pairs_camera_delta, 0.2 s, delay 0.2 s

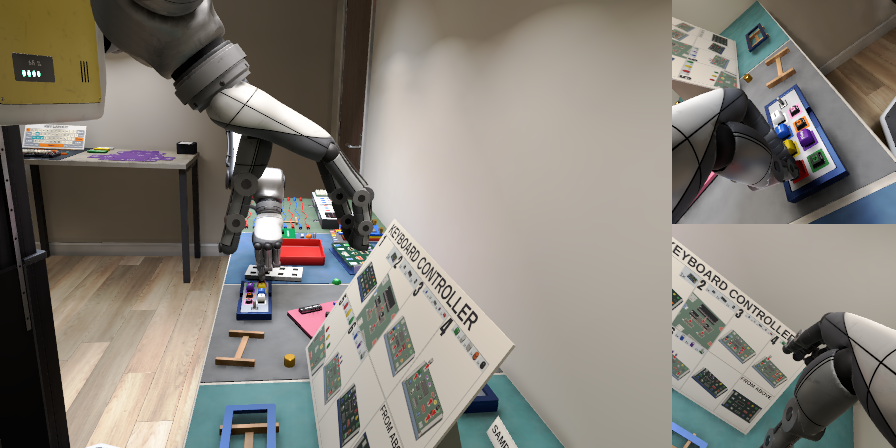R -43 11 445, -1 96 29, 98 -5 19, 104, tips 9 -10 133, 25 112 135, 7 113 135, -11 113 131. L -177 123 1093, -5 96 27, -18 -27 95, 0, tips 17 -44 135, 18 -56 136, 7 -47 73, -11 -44 65. Base. Camera 480, 6 -96 -28

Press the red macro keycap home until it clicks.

R: position x=+0 y=-1 z=+0 | L: position x=+21 y=-31 z=-1 rotation rx=-0.1 ry=-4.6 rz=-1.1 grip=+12 thumb thumb_x=-2 thumb_y=+13 thumb_z=-1 index index_x=-2 index_y=-14 index_z=-1 middle middle_x=-1 middle_y=+0 middle_z=+6 ring ring_x=+0 ring_y=+0 ring_z=+6 | base forward=+0 left=+0 turn_left=+0.0
